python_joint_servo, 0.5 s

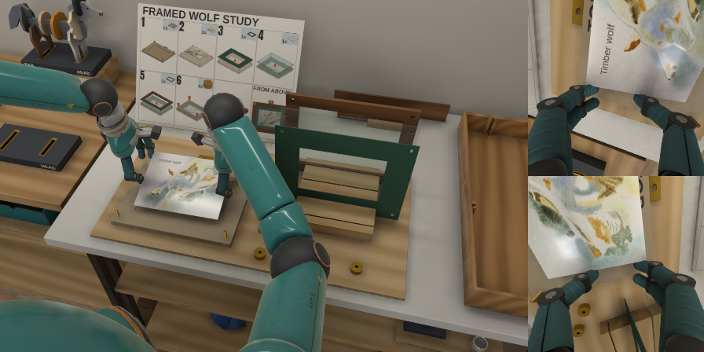R joints 80 15 -27 71 35 -105 51, 611 -21 866, 21 5 -98, 97 -12 21, 48, tips 0 -33 146, 12 32 146, -12 32 146. L joints 123 57 -119 89 -75 47 -119, 602 193 865, 23 -7 -97, -96 -19 -21, 48, tips 0 34 145, 12 -31 146, -12 -31 146. Torso joints 432. Base. Camera -58 -289 1636, 66 20 -73, 27 -96 -2
right.servo_j([1.392, 0.255, -0.472, 1.247, 0.604, -1.824, 0.882])
right.gripper.move(0.048)
right.move_thumb(0.000, -0.033, 0.146)
right.move_index(0.012, 0.032, 0.146)
right.move_middle(-0.012, 0.032, 0.146)
left.servo_j([2.143, 0.993, -2.079, 1.548, -1.306, 0.813, -2.083])
left.gripper.move(0.048)
left.move_thumb(0.000, 0.034, 0.145)
left.move_index(0.012, -0.031, 0.146)
left.move_middle(-0.012, -0.031, 0.146)
torso.move(0.432)
base.move(0.000, 0.000, 0.000)

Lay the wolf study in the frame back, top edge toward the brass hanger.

right.servo_j([1.389, 0.238, -0.489, 1.220, 0.587, -1.812, 0.901])
right.move_thumb(0.000, -0.034, 0.146)
right.move_index(0.012, 0.032, 0.147)
right.move_middle(-0.012, 0.032, 0.147)
left.servo_j([2.092, 0.987, -2.054, 1.527, -1.289, 0.781, -2.143])
left.gripper.move(0.049)
left.move_thumb(0.000, 0.036, 0.146)
left.move_index(0.012, -0.029, 0.146)
left.move_middle(-0.012, -0.032, 0.146)
